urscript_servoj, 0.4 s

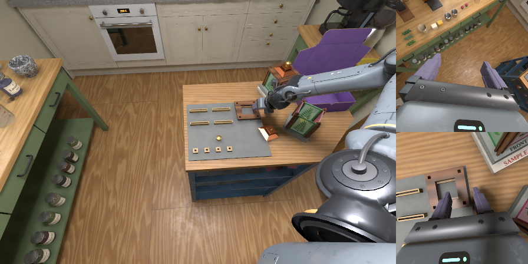R joints 53 102 -101 99 -20 -21 -47, 287 -715 86, 32 -40 -86, -78 -63 0, 50. L joints 28 114 -2 134 -61 9 -47, 430 400 488, 64 -4 -77, -8 -100 -2, 94. Torso joints 706. Base. Head -54 59. Camera 200 -55 804, 30 -42 -86, -81 -59 0
servoj([0.9182, 1.7803, -1.7619, 1.7234, -0.3494, -0.3715, -0.8182]) # right
rq_move(118) # right
servoj([0.4858, 1.9984, -0.0388, 2.3308, -1.0677, 0.1517, -0.8134]) # left
rq_move(0) # left
set_torso([0.706])
set_base([0.000, 0.000, 0.0000])
set_head([-0.9409, 1.0287])

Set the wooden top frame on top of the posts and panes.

servoj([0.9136, 1.7664, -1.7663, 1.7131, -0.3381, -0.3721, -0.8218]) # right
servoj([0.4867, 1.9977, -0.0395, 2.3310, -1.0676, 0.1518, -0.8136]) # left
set_base([0.000, 0.000, -0.0001])
